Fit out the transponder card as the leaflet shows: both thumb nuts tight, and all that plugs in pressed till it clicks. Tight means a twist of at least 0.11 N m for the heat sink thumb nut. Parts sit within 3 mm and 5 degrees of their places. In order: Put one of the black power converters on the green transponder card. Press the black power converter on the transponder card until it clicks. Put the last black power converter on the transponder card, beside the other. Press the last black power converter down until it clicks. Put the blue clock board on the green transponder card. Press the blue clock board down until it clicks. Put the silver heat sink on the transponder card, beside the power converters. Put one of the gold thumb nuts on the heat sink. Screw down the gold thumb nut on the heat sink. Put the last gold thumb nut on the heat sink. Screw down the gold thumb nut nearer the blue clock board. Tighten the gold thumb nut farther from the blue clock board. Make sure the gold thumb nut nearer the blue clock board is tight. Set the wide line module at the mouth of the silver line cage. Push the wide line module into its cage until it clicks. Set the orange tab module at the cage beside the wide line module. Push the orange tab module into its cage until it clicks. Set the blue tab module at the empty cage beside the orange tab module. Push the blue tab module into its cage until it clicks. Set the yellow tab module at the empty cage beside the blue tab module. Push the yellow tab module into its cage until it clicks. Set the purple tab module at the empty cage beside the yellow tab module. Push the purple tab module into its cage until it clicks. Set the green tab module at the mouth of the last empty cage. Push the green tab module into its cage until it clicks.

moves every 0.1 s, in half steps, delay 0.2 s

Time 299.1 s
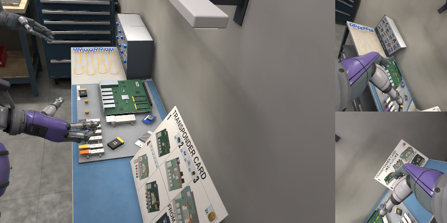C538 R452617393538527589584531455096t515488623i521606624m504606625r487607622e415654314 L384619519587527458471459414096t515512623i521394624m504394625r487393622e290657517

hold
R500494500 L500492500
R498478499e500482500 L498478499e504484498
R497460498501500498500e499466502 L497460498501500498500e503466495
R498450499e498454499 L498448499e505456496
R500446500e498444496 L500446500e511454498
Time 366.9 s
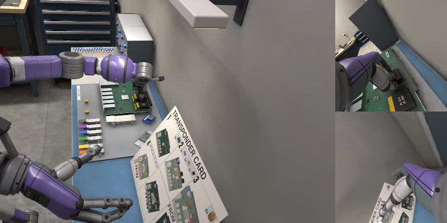C538 R485600330572527564557530423096t515488623i521606624m504606625r487607622e416637274 L489691525500600500527500404018t515475624i515429625m507455563r490458556e420636489

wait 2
L500502500499500502500
L500504500
L500506500
L499508502
L500506500
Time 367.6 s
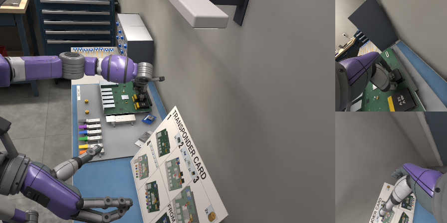C538 R485600330572527564557530423096t515488623i521606624m504606625r487607622e416637274 L489691525500600500527500404018t515475624i515429625m507455563r490458556e421636489

L498504499
hold
hold
L500502500
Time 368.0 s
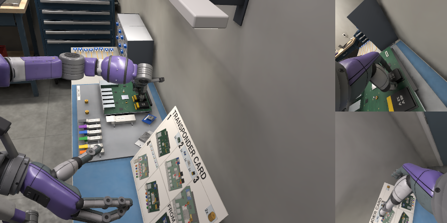C538 R485600330572527564557530423096t515488623i521606624m504606625r487607622e416637274 L489692525500600500527500404018t515475624i515429625m507455563r490458556e421637489

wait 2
Lt500488497i502513497r500499500
Lt500496499i501505499
Lt500501500i500499500r500501500
Lt500501500i500499500r500501500
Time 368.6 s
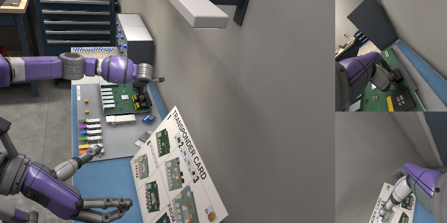C538 R485600330572527564557530423096t515488623i521606624m504606625r487607622e416637274 L489692525500600500527500404018t515475624i515429625m507455563r490457556e421637488

Lt500502500i500498500
Lt500502500i500498500
Lt500504500i500496500
Lt500503500
Li500497500
Li500499500
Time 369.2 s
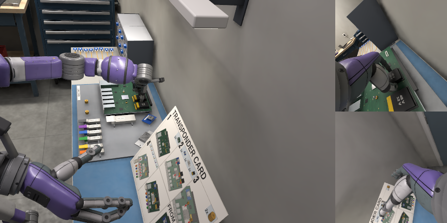C538 R485600330572527564557530423096t515488623i521606624m504606625r487607622e416637274 L489692525500600500527500404025t515479624i515424625m507455563r490458556e421637488

hold
L500496500i500501500
L500492500
L500484500t500502500i500502500m500501504r500501504
L500478500i500501500m500502507r500501505
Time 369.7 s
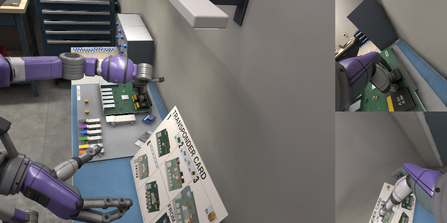C538 R485600330572527564557530423096t515488623i521606624m504606625r487607622e416637274 L489692525500600500527500404027t515480624i515423625m507455563r490458556e421637489

L500480500m500502508r500501505
L500484500m500500506r500501506
Lm500499504r500501505
Lr500500504
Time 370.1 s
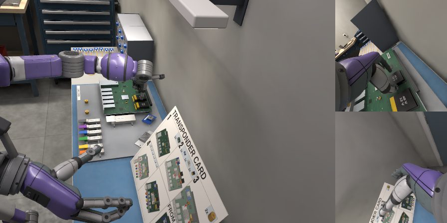C538 R485600330572527564557530423096t515488623i521606624m504606625r487607622e416637274 L488688525500600500527500404027t515482624i515424625m507457571r490460562e420635490

Lm500500502
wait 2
L499500502t500495500i500505500
L498500503503500500500t500489500i500511500
Lt500489500i500511500
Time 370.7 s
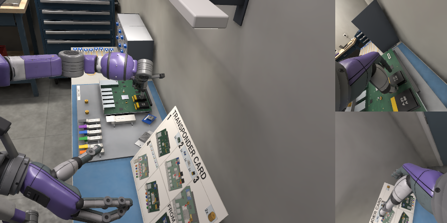C538 R485600330572527564557530423096t515488623i521606624m504606625r487607622e416637274 L488687525500600500527500404027t515482624i515424625m507457574r490460566e420635490

L498500499500500500500t500490500i500511500
L500500500t500499500i500503500
Lt501493498i501508498m500500498r500500498
L500504500t500498500i500502500m499500500r500500501
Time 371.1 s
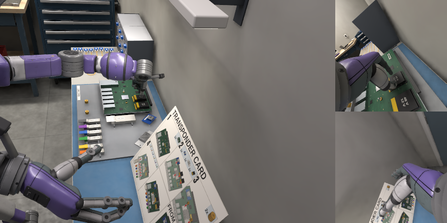C538 R485600330572527564557530423096t515488623i521606624m504606625r487607622e416637274 L488687526500600501527501404008t515470624i515437625m507457574r490460566e420635490

L500506500r500500501
L500510500t500503501i500498501m500500501r500500501
L500514500t501495499i501506498m500500499r500500499
L500520500t500499500i500501500m500500501r500501500
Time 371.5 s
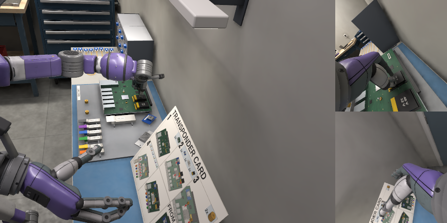C538 R485600330572527564557530423096t515488623i521606624m504606625r487607622e416637274 L488688526500600501527501404005t515468624i515439625m506457574r490460566e420636490

L500526500t501495499i501505499m500500499r500500499
L499534502t501489497i501509497m500500497r500500497
L499540502t502483495i502514495
L498544503m500500497r500500497e501510496
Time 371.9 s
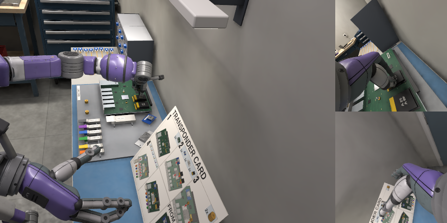C538 R484600330572526564557530424096t515488623i521606624m504606625r487607622e416637275 L488689526501600501527501404004t515468624i516442625m506457574r490460565e420636489

L493544510t503489497m500500497r500500497
Lm500500497
Lm500500497r500500497
L492528514m500500497r500499497
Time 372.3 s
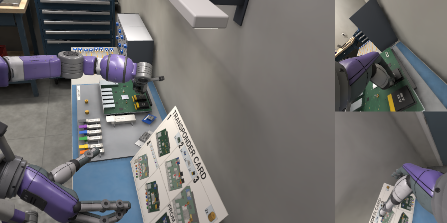C538 R484600329572526564557531424096t515488623i521606624m504606625r487607622e416637274 L489690524502600500526500403000t513460621i517450622m506456569r490460561e421636489

L491512513m500500497
L492498511t502506503i498489504m500500506r500501506
L494488508t501507503r500500507
L500484500t501508503r500501506
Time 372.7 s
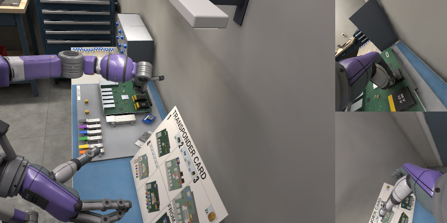C538 R485600330572527564557531424096t515488623i521606624m504606625r487607622e416637275 L488690525501600500527500404000t514461622i517451622m506456566r490459558e420635490

L503486495t500503501r500500503
Li500499500m500500502
Lt500498500
hold
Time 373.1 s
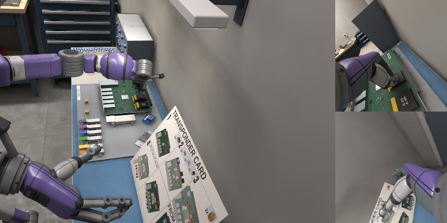C538 R485600330572526564557530423096t515488623i521606624m504606625r487607622e416636274 L488687525500600500527500404005t515468625i516440626m506456573r490460566e420634490

R500500500
L502490494500506500500t500505500i499495500
L505474486500516500500t500511500i499489500
L515464464500530500500t500510499
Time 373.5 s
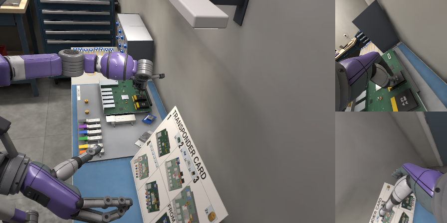C538 R485600330572527564557530423096t515488623i521606624m504606625r487607622e416636274 L488687525500600501526501404004t515467625i516440626m506456574r490460566e420634490

L529470435500544500500
L537480413500552500500
L539492407497552500500t500501500
L538504412497548500500e506500495
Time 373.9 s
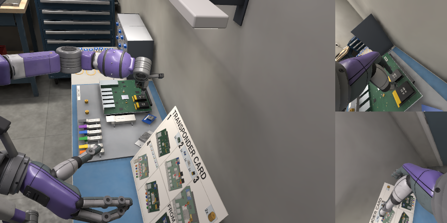C538 R485599330572526564557530423096t515488623i521606624m504606625r487607622e416636274 L493680515500600501500501400019t515477624i515429626m506456575r490460566e417633494

L533510423500544500500e507500493
L526516440500536500500
L518522457498528499500
L511524471498520499500
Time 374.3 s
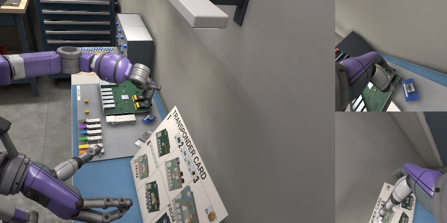C538 R485599330572526564557530423096t515488623i521606624m504606625r487607622e416636274 L501681496500600501466501406020t515478624i515429626m506456575r490460566e418633492

L506518487498514499500
L503514495500508500500
hold
hold
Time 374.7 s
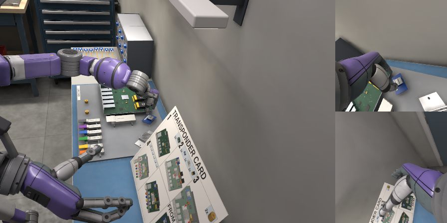C538 R485600330572527564557530423096t515488623i521606624m504606625r487607622e416636274 L503685491500600500453500412020t515478624i515429626m506456575r490460566e418635492

hold
hold
L499512502
L499524502499500502500
L499530502
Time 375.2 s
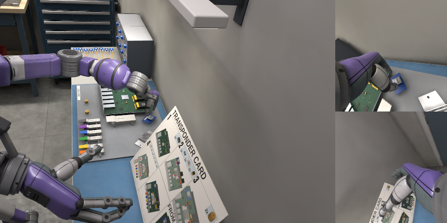C538 R485600330572527564557530423096t515488623i521606624m504606625r487607622e416636274 L503686491500600500452500412020t515478624i515429626m506456575r490460566e418636492

L500528500
L498526499498498499500
L498520499
L500512500500500500500
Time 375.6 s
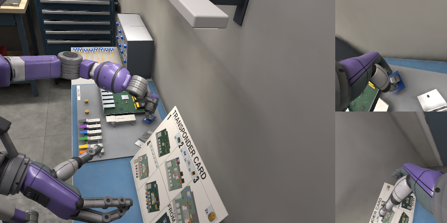C538 R485600330572527564557530423096t515488623i521606624m504606625r487607622e416636274 L503692491500600500453499412020t515478624i515429626m506456575r490460566e418639491

L500508500
hold
L500502500
hold
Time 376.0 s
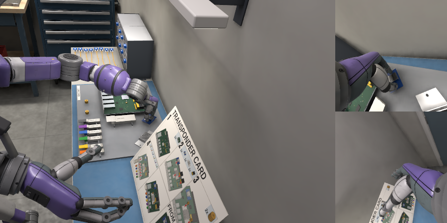C538 R485600330572527564557530423096t515488623i521606624m504606625r487607622e416636274 L502695491500600499453499412020t515478624i515429626m506456575r490460566e418640491

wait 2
Lt500495500i500506500
hold
Lt500495500i500506500
Lt500496500i500505500
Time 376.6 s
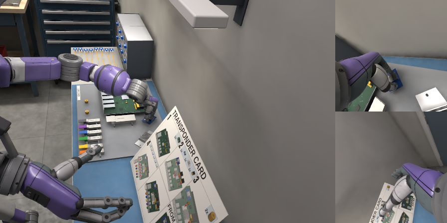C538 R485600330572527564557530423096t515488623i521606624m504606625r487607622e416636274 L502695491500600499453499412015t515474624i515433626m506456575r490460566e418640491

Lt500496500
Lt500497499i501505498
Lt501491497i502511496m500500497r500499498
Lt501485495i503517494r500500497
L500496500t502483495m500500497r500500497
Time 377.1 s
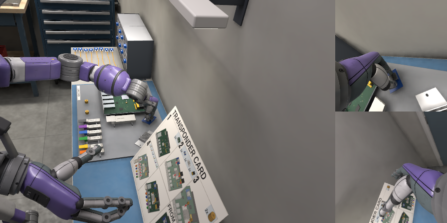C538 R485600330572527564557530423096t515488623i521606624m504606625r487607622e416636274 L502695491500600499453499412011t515473624i515437625m506456574r490460566e418640491

L500490500i502516495m500500497r500500497
L500484500500504500500m500500497r500500497
L500482500500514500500m500500497r500500497
L500484500500526500500m500500497r500500497e482486522
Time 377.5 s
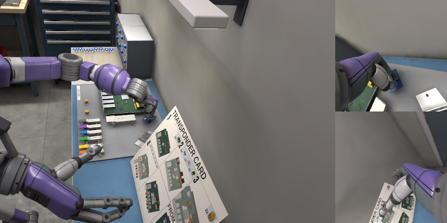C538 R485600330572527564557530423096t515488623i521606624m504606625r487607622e416636274 L502693491500600499452499412010t515472624i515437625m507456570r490460562e418639491

L500488500500540500500e475486529
L500492500500548500500m500500497r500499497
L500494500500552500500
L498494499498552499500m500500497
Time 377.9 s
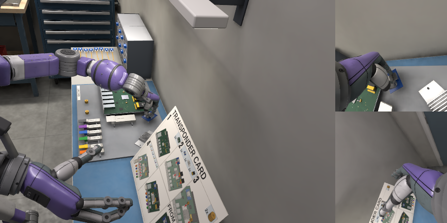C538 R485600330572527564557530424096t515488623i521606624m504606625r487607622e416636274 L503690491499600500430499429010t515472624i515437625m507456567r490459558e413637497

L497496498497550500500r500499499
L497500498500550500500
L498502499500550500500m500499498r500499499
L498504499500550500500e485494511
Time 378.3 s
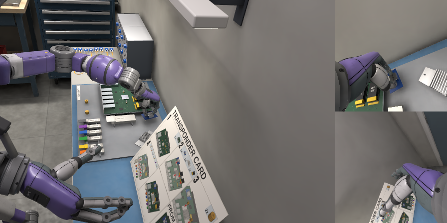C538 R485600330572527564557530423096t515488623i521606624m504606625r487607622e416636274 L502689491499600500408499460010t515472624i515437625m507456564r490458556e407637502

L500506500500546500500
L500506500500542500500
L500506500500540500500
L500504500500532500500
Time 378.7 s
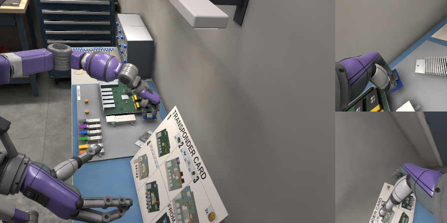C538 R485600330572527564557530423096t515488623i521606624m504606625r487607622e416636274 L502691490499600500400499494011t515472624i515437625m507455562r490458556e405636503

L498508499499524502500
L500512500500516500500
L500516500500508500500
L500514500
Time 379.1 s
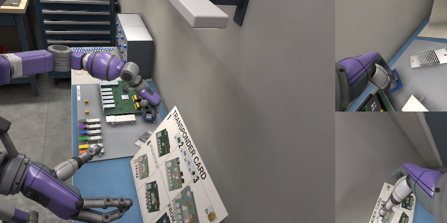C538 R485600330572527564557530423096t515488623i521606624m504606625r487607622e416636274 L502692490499600500401499513011t515472624i515437625m507455562r490458556e405638503

L500510500
L500506500
hold
hold
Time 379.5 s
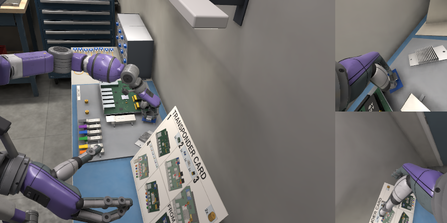C538 R485600330572527564557530423096t515488623i521606624m504606625r487607622e416636274 L502695490499600500401499514011t515472624i515437625m507455562r490458556e405639502

Lt501487497i502512497r500499500
Lt500496499i500504499r500499500
Lt500501500i500499500r500501500
Lt500502500r500501500
Lt500502500i500499500
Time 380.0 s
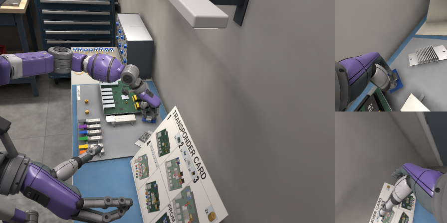C538 R485600330572527564557530423096t515488623i521606624m504606625r487607622e416636274 L502695490499600500401499514012t515473624i515436626m507455562r490457556e405639502

Lt500502500i500498500
Lt500504500i500494500m500500502r500500502
Lt500504500m500501506r500501505
Lt500502500m500500507r500502506
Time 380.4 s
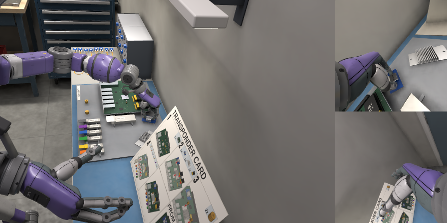C538 R485600330572527564557530423096t515488623i521606624m504606625r487607622e416636274 L502695490499600500401499514016t515475624i515433625m507455563r490458556e405639502

Lm500500506r500502506
Lm499500506r500501505
Lm500501504r500500504
Lm500501503
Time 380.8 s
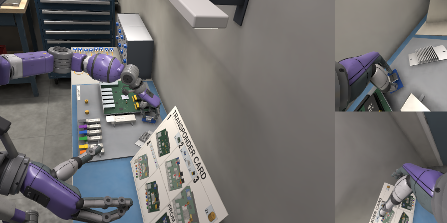C538 R485600330572527564557530423096t515488623i521606624m504606625r487607622e416636274 L502695490499600500401499514020t515478624i515429626m507456571r490460564e405639502

L500496500
L500490500m500500501
L500480500
L500474500
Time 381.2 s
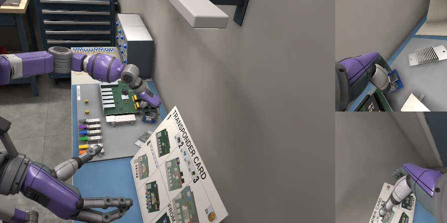C538 R485600330572527564557530423096t515488623i521606624m504606625r487607622e416636274 L502694490499600500401499514020t515478624i515429626m507457573r490460566e405638502

L500476500
L500480500
hold
L500496500
